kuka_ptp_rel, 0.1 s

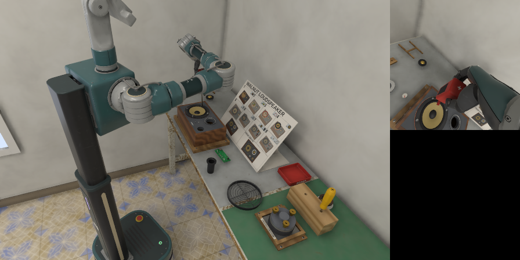R joints 93 13 -88 88 56 -91 86, 605 74 289, 0 0 -100, 98 -21 0, 36, tips 17 19 124, 24 70 125, 6 70 125, -10 42 56, -22 42 51. Torso joints 771. Base. Camera -298 -782 898, 56 55 -62, 72 -69 3

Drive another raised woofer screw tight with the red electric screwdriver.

GRIP(21.0)
